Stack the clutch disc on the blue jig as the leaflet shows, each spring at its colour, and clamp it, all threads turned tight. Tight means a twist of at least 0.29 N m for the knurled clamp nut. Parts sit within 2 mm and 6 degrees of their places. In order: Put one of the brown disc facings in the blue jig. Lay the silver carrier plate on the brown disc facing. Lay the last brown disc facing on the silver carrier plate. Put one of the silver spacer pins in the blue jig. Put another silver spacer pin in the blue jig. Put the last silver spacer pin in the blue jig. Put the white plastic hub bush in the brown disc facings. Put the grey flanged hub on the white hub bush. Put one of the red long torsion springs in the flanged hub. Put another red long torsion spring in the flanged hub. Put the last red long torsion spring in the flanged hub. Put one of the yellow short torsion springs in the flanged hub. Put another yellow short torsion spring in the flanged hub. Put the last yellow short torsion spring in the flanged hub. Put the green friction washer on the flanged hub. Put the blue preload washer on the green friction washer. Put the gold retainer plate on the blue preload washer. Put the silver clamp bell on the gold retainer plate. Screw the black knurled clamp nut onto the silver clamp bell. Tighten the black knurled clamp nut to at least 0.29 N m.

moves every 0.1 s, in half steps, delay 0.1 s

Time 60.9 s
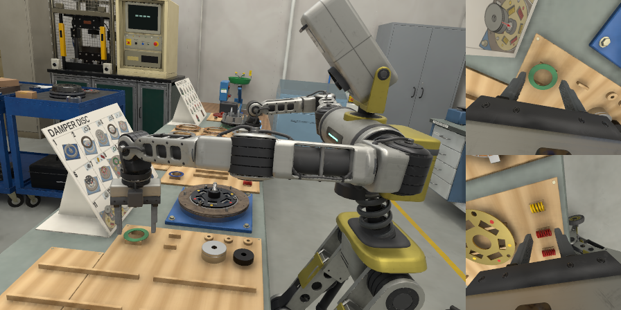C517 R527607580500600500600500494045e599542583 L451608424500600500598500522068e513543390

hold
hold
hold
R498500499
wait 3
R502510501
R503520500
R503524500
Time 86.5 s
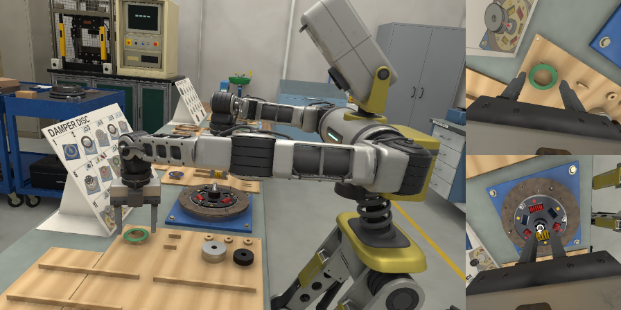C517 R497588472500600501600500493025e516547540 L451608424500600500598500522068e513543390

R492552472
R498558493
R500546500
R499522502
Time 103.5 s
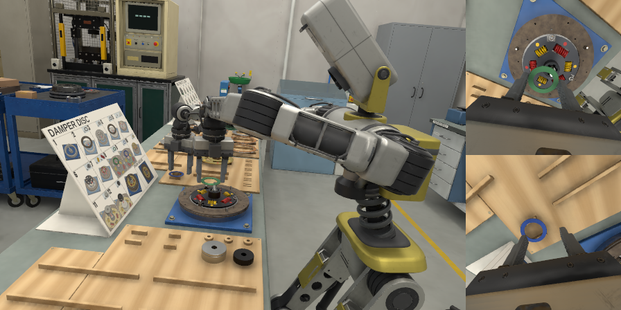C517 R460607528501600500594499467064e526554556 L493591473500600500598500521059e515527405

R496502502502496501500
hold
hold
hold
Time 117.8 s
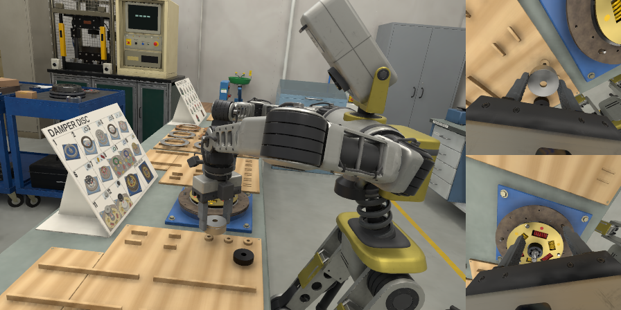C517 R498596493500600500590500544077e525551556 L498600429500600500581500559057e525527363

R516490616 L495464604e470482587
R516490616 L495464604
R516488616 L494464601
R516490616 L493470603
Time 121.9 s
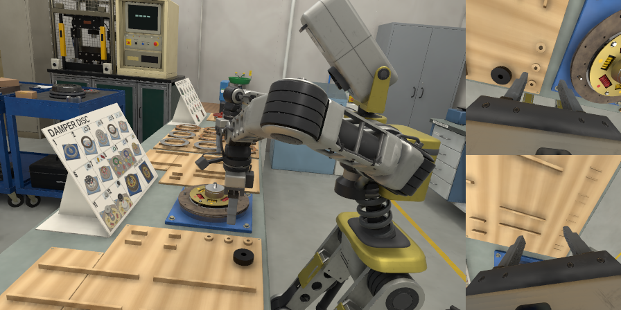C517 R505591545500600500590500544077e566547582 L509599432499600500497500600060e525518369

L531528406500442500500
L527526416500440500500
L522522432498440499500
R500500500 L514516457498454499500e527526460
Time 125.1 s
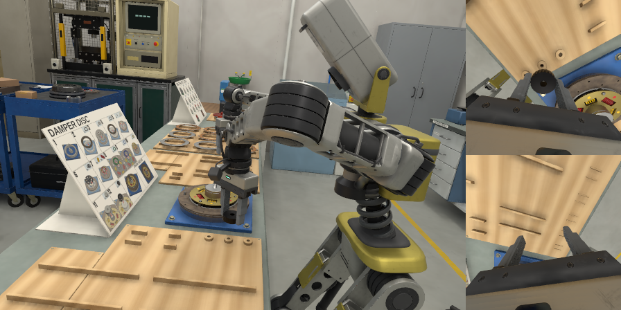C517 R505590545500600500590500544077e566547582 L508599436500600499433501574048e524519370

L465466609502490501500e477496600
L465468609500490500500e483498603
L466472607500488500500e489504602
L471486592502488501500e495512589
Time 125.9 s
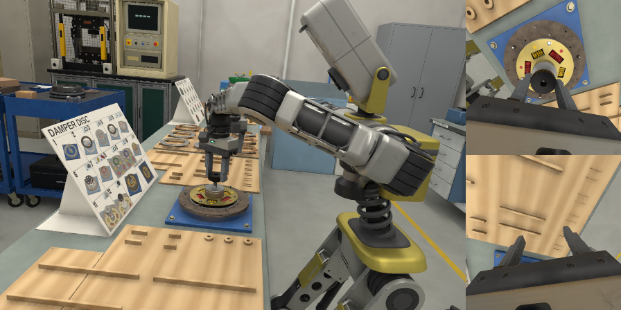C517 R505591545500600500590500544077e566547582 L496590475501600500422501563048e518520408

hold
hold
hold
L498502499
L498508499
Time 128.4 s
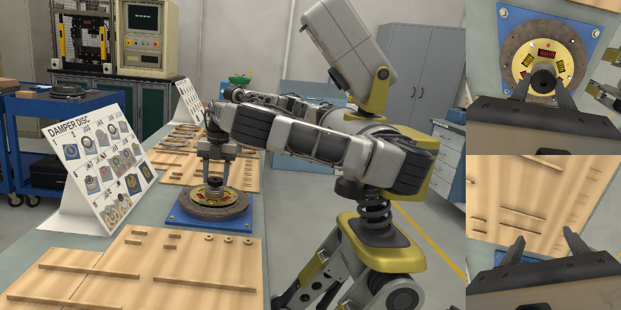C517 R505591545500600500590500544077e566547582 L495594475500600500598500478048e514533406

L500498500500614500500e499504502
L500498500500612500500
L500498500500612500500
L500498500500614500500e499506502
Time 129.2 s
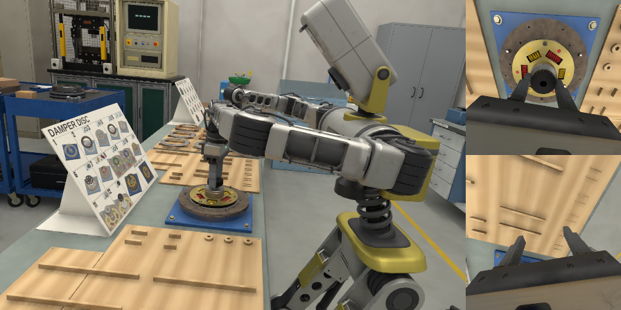C517 R505591545500600500590500544077e566547582 L495594475500600500466500406048e514537405

L500498500500524500500
hold
hold
L500500500500454500510
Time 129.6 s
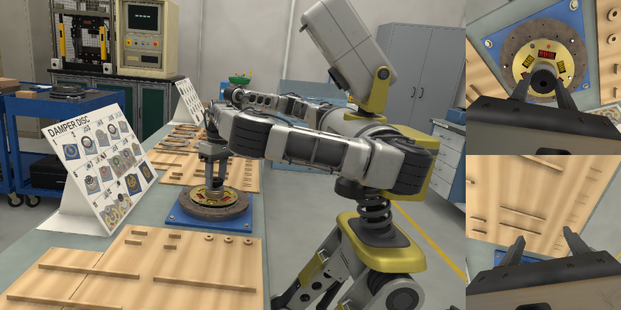C517 R505591545500600500590500544077e566547582 L495594475500600500440500420048e514538405

L500500500500408500507
L500500500500390500500e502490501
L500500500500388500500
L500500500500388500500
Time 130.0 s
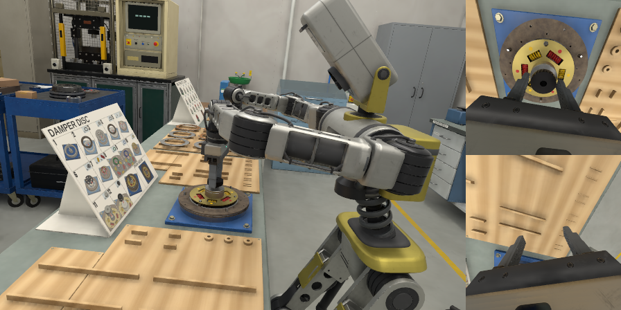C517 R505591545500600500590500544077e566547582 L495594475500600500490500401055e514537405

L501500498500390500500e502486501
L501500498498390499500
L500500500500388500500
L500502500500388500500e502492501
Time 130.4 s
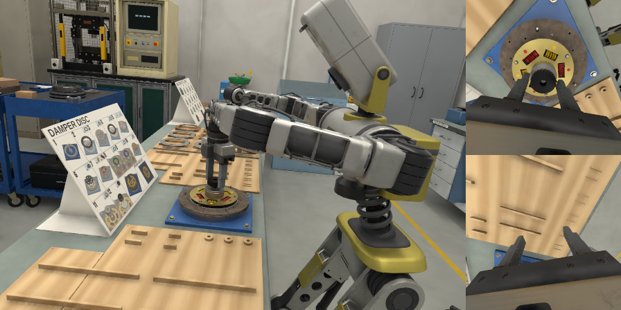C517 R505590545500600500590500544077e566547582 L495594475500600500567500426055e514534406

L500500500500390500500
L500498500500390500500
L500500500500388500500e503486503
L500500500500388500500
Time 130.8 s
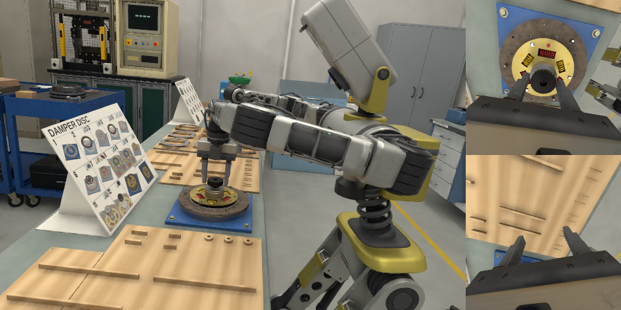C517 R505591545500600500590500544077e566547582 L495594475500600500600500500055e514533406

L502500501500390500500
L500500500500390500500e503486503
L500500500500388500500
L500500500500388500500e505482504
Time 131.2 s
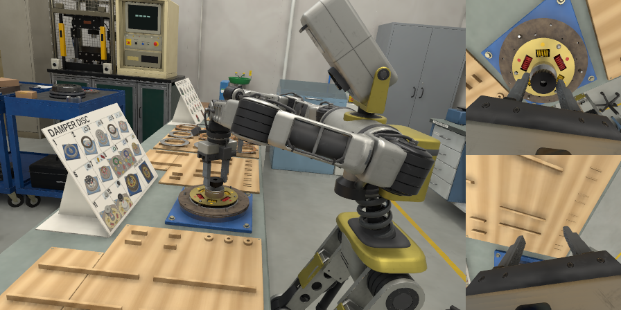C517 R505590545500600500590500544077e566547582 L495594475500600500567500574055e515530407

L500500500500390500500
L500498500502390501500
L500500500502388501500e506482502
L500500500500388500500
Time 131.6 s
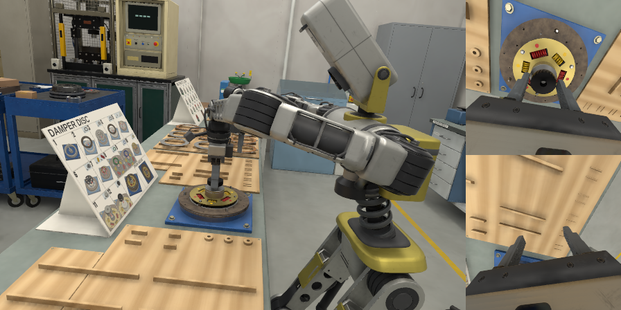C517 R505591545500600500590500544077e566547582 L495594475500600500490500600055e516527407

L500500500500404500487
L500500500500482500500e500498500
L500500500500566500500
L500500500500606500500e495514493
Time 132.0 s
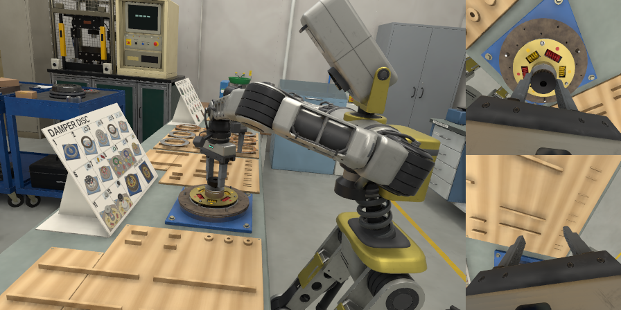C517 R505590545500600500590500544077e566547582 L495594475500600500440500580047e517524408

L500500500500614500493
L500500500500614500504e495516496
L500500500498614499500
L500500500498614499500e497514497
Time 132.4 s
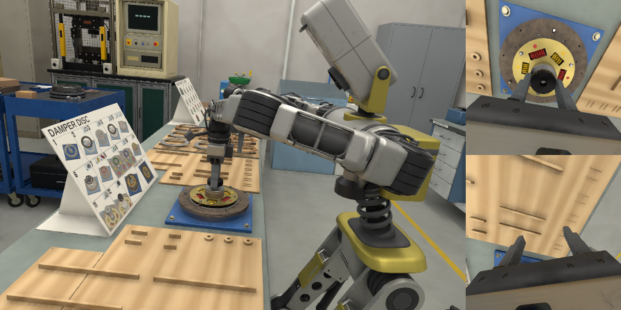C517 R505591545500600500590500544077e566547582 L495594475500600500517500599047e516528407

L500500500500612500500
L500500500500612500500
L500500500500614500500e497510500
L500500500500614500500
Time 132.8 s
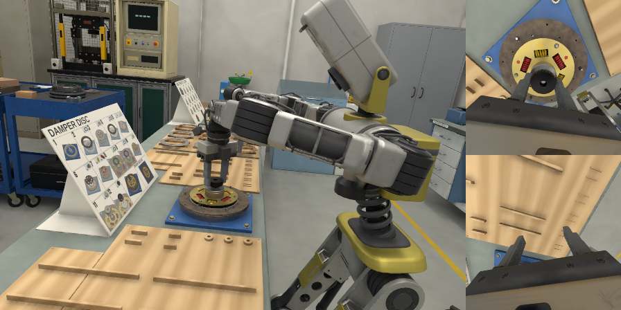C517 R505591545500600500590500544077e566547582 L495594475500600500585500552047e515531406

L500500500500612500500
L500500500500612500500e498510499
L500500500500614500500
L500500500500614500500
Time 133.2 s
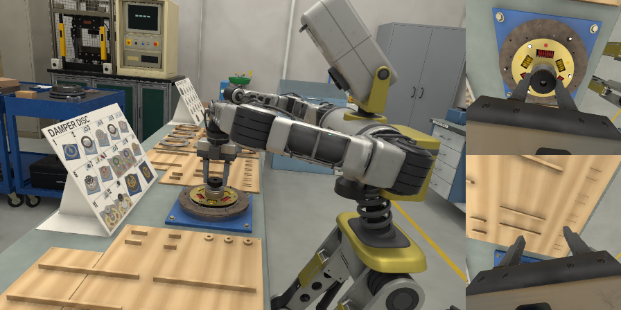C517 R505591545500600500590500544077e566547582 L495594475500600500596500471047e514534406

L500500500500612500500e499504502
L500500500500612500500
L500500500500614500500
L500500500500614500500
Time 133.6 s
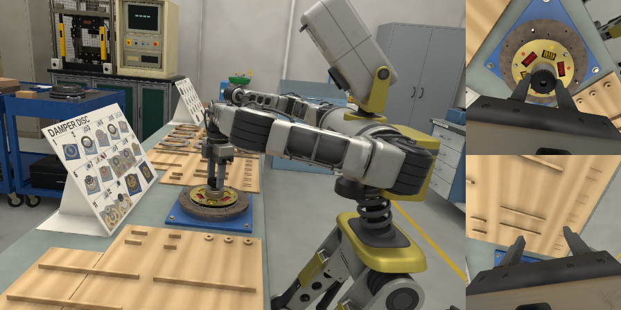C517 R505590545500600500590500544077e566547582 L495594475500600500541500409047e514535406

L500500500500612500500e500502500
L500500500500612500500
L500500500500606500500
L500500500500566500500
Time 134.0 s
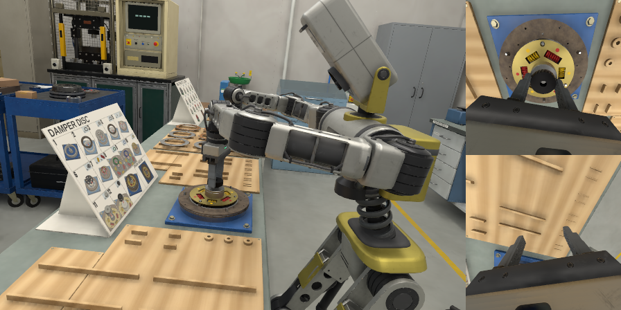C517 R505591545500600500590500544077e566547582 L495594475500600500459500409047e514537405

L500500500500524500500
hold
hold
L500500500500454500510
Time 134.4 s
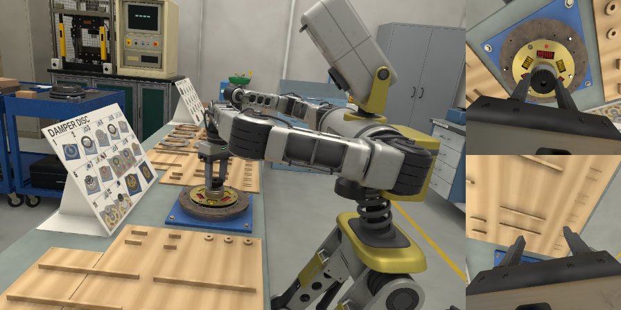C517 R505591545500600500590500544077e566547582 L495594475500600500434500425047e514538405

L500500500500406500507e500492503
L500500500500388500500
L500500500500388500500e502488501
L500500500500388500500
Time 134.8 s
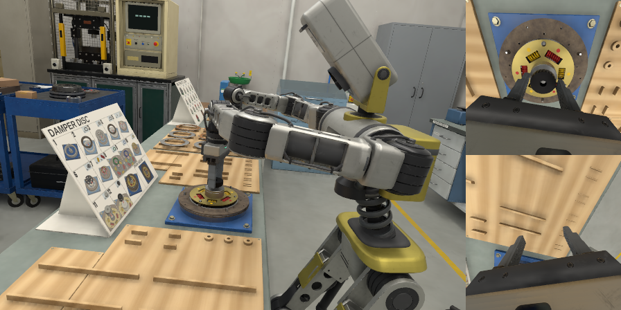C517 R505590545500600500590500544077e566547582 L495594475500600500483500401054e514537405

L500500500500388500500
L500500500500388500500e502488501
L500500500500388500500
L500498500500388500500
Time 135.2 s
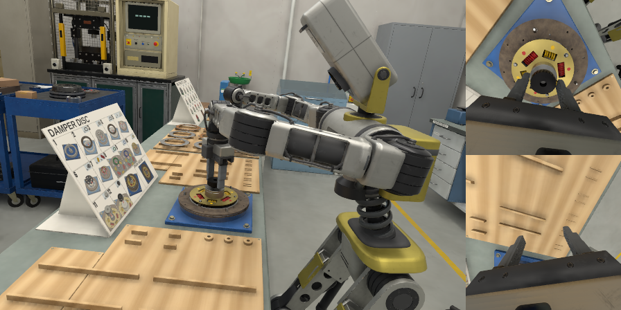C517 R505590545500600500590500544077e566547582 L495594475500600500562500422054e514535405

L500500500500388500500e502492501
L500500500500388500500
L500500500500388500500e503486503
L500500500500388500500
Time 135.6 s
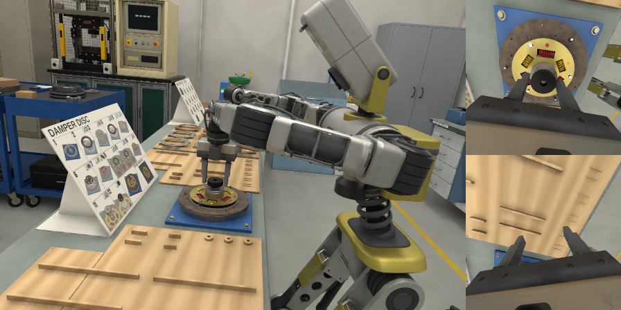C517 R505591545500600500590500544077e566547582 L495594475500600500600500495054e514533406

L500500500500388500500e503486503
L500500500500388500500
L500500500500388500500e504484501
L500500500501388498500
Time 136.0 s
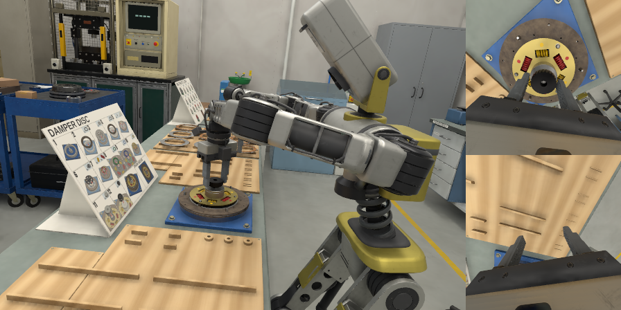C517 R505590545500600500590500544077e566547582 L495594475500600500570501571054e515530406

L500500500500388500500
L500500500500388500500e505484504
L500500500500388500500
L500498500500388500500e506480505
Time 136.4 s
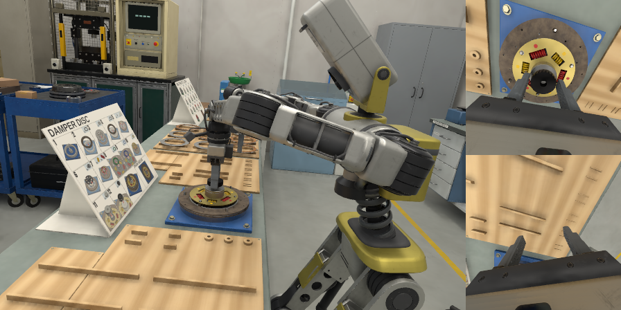C517 R505591545500600500590500544077e566547582 L495594475500600500494500600054e516527407

L500500500500402500487
L500500500500482500500
L500500500500566500500e498508496
L500500500500604500500
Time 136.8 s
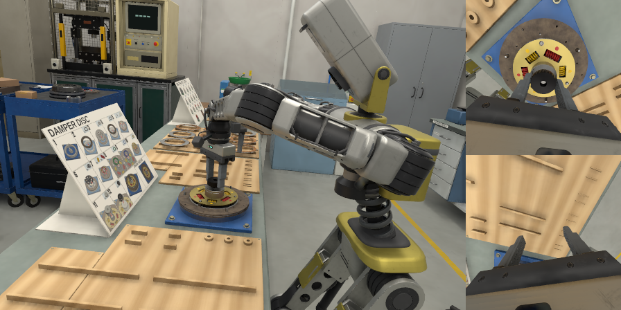C517 R505591545500600500590500544077e566547582 L495594475500600500442500582047e516525408

L500500500500612500500
L500500500500614500493e495516493
L500500500500612500504
L500500500500612500500e497510497
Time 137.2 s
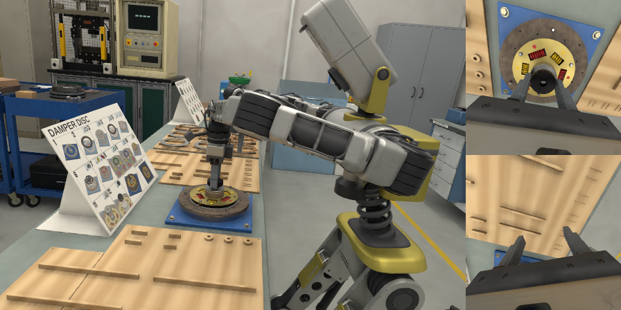C517 R505590545500600500590500544077e566547582 L495594475500600500520500598047e515528407

L500500500500612500500
L500500500500612500500
L500500500500612500500e497512497
L500500500498612499500
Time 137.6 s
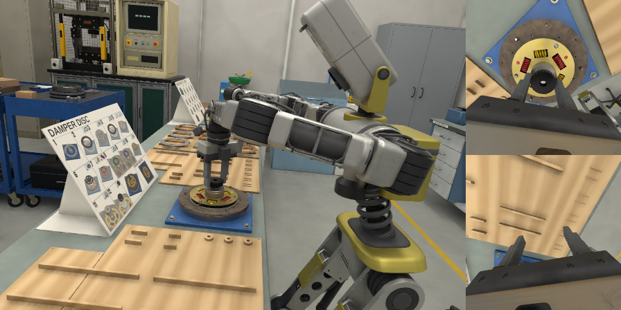C517 R505591545500600500590500544077e566547582 L495594475500600500586500551047e515531406

L500500500498612499500
L500500500500614500500e498510499
L500500500500614500500
L498500499500612500500
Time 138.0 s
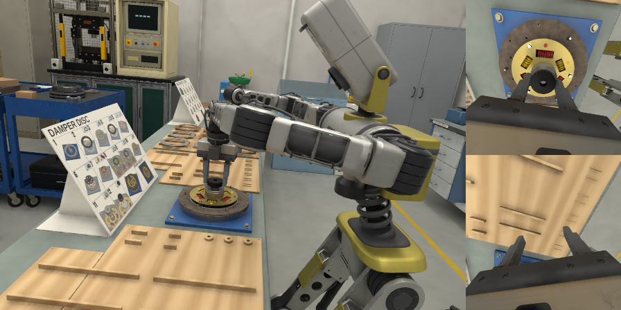C517 R505591545500600500590500544077e566547582 L495594475500600500595500469047e514534406

L498500499500612500500e498506499
L498500499500612500500
L498500499500612500500
L498500499498612499500e500506500
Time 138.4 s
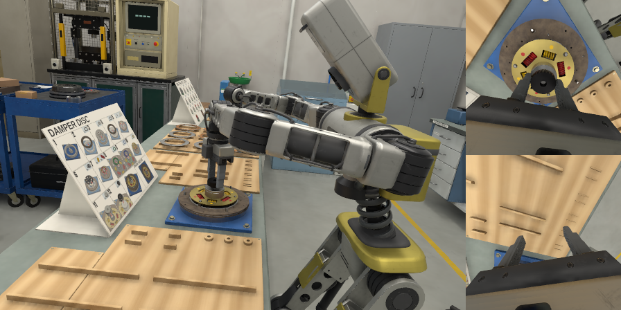C517 R505590545500600500590500544077e566547582 L495594475500600500540500409047e514536406

L500500500498612499500
L500500500500612500500
L500500500500604500500e499506502
L500500500500566500500
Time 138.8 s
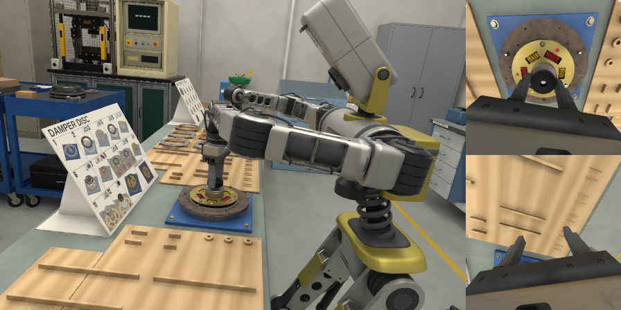C517 R505591545500600500590500544077e566547582 L495594475500600500459500409047e514538405

L500500500500524500500
hold
hold
L500500500500454500510
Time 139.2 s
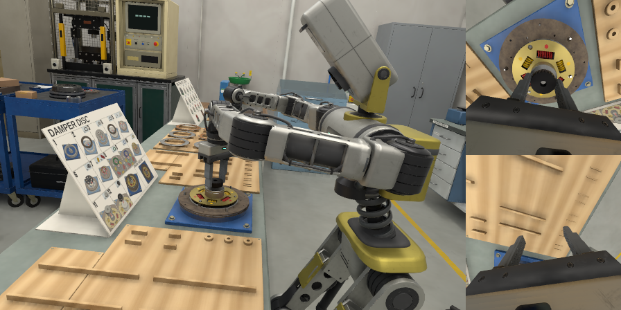C517 R505591545500600500590500544077e566547582 L495594475500600500434500425047e513538405

L500500500500406500507e501492498
L500500500500388500500
L500500500500388500500
L500500500500388500500e502488501
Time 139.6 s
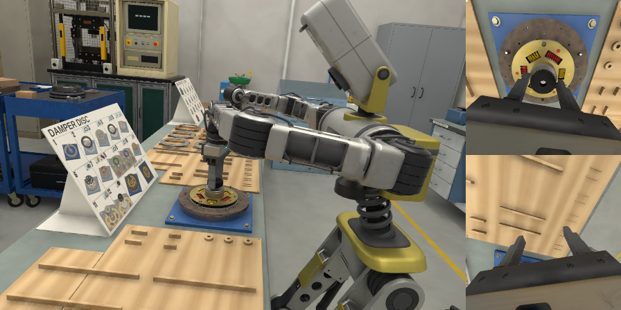C517 R505591545500600500590500544077e566547582 L495594475500600500484500401054e514537405

L500500500500388500500
L500498500500388500500
L500500500500388500500e502490501
L500500500500388500500
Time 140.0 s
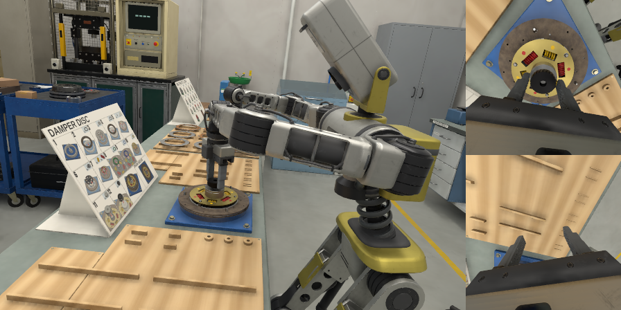C517 R505591545500600500590500544077e566547582 L495594475500600500563500422054e514536405

L500500500500388500500
L500500500500388500500e502488504
L500500500500388500500
L500500500500388500500e503486503
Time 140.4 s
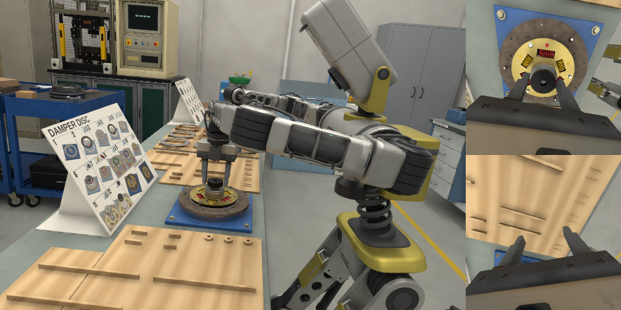C517 R505591545500600500590500544077e566547582 L495594475500600500600500495054e514533406

L500500500500388500500
L500500500500388500500
L500500500500388500500e504484501
L500500500500388500500
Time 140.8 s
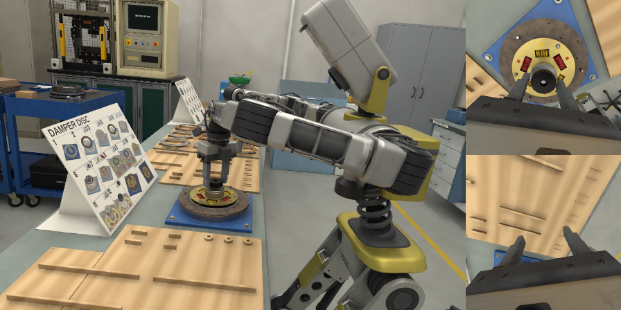C517 R505591545500600500590500544077e566547582 L495594475500600500570501571054e515531406

L500500500500388500500
L500500500502388501500e505482504
L500500500502388501500
L502498501501388498500
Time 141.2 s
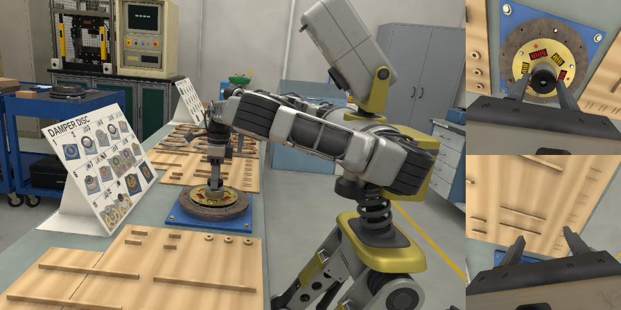C517 R505591545500600500590500544077e566547582 L495594475500600500494500600054e516527407

L500500500501402498487e505484504
L498500499500480500500
L500500500500566500500
L500500500500606500500
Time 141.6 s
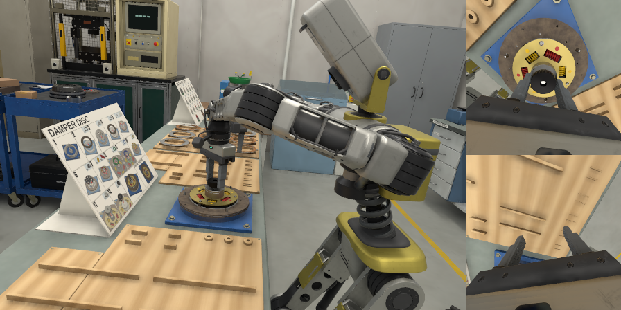C517 R505590545500600500590500544077e566547582 L495594475500600500442500581047e516525408

L500500500500612500500e495516496
L500500500500612500493
L500500500500612500504e497512497
L500500500500614500500
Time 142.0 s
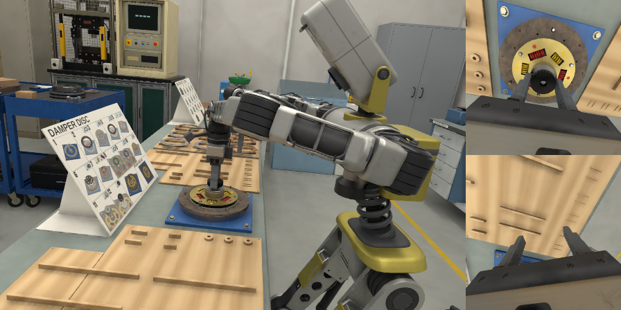C517 R505591545500600500590500544077e566547582 L495594475500600500519500598047e515529407

L500500500500614500500
L500500500500612500500e498510496
L500500500500612500500
L500500500500612500500
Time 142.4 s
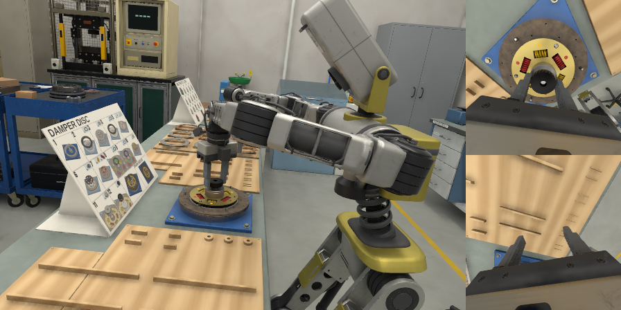C517 R505591545500600500590500544077e566547582 L495594475500600500586500551048e515532406

L500500500500612500500e498508499
L500500500500612500500
L500500500500612500500
L498500499500614500500e498508499
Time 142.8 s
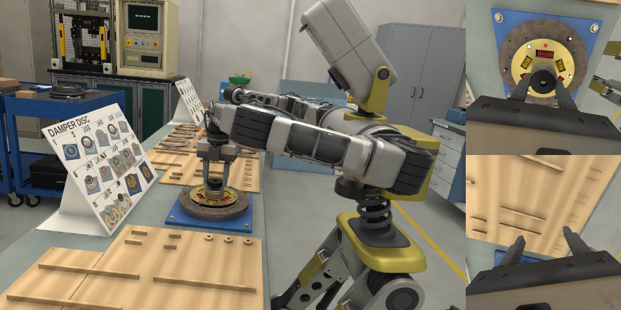C517 R505590545500600500590500544077e566547582 L495595475500600500595500470048e514534406

L498500499500614500500
L498500499500612500500
L498500499500612500500e500506497
L498500499500612500500
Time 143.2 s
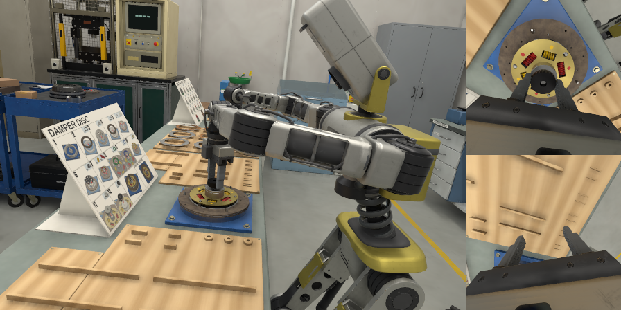C517 R505591545500600500590500544077e566547582 L495595475500600500540500408048e514537405

L500500500500612500500
L500500500500612500500e500502500
L500500500500606500500
L500500500500566500500
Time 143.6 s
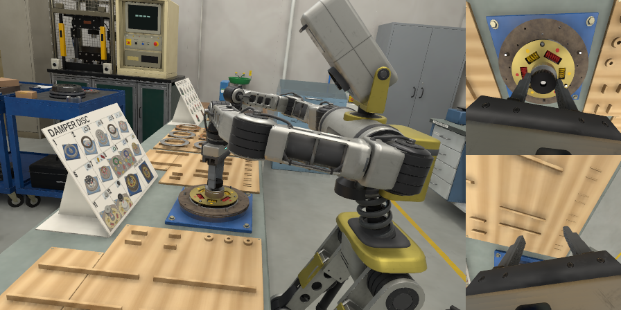C517 R505591545500600500590500544077e566547582 L495595475500600500459500409048e514538405

L500498500500524500500
hold
hold
hold
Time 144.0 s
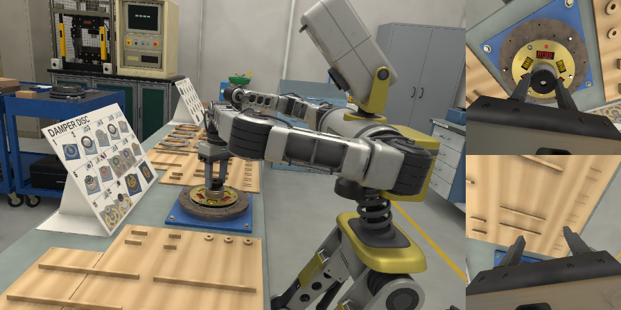C517 R505591545500600500590500544077e566547582 L495595475500600500434500425048e514538405

hold
hold
L500496500
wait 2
L500496500500454500510
L500496500500406500507
L500498500500390500500e502486501
L500502500500390500500
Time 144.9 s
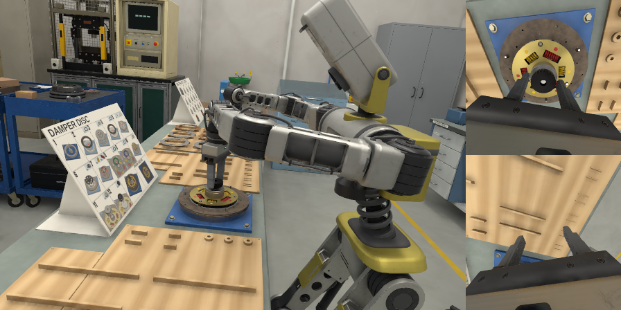C517 R505590545500600500590500544077e566547582 L495594475500600500472500404054e514538405

L500500500500390500500
L500500500500388500500
L500500500500388500500e501490506
L500500500498390499500
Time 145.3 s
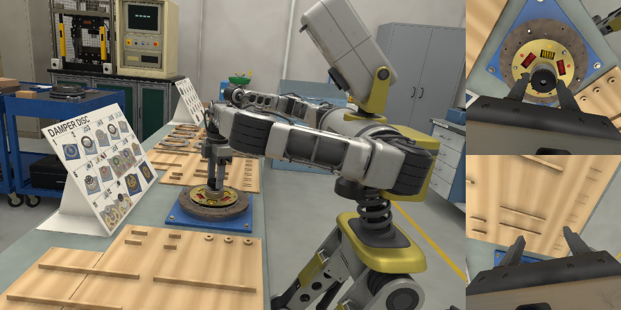C517 R505591545500600500590500544077e566547582 L495594475500600500553500415055e514536405

L500500500500390500500
L500502500500390500500e503486500
L500500500500390500500
L500498500500388500500
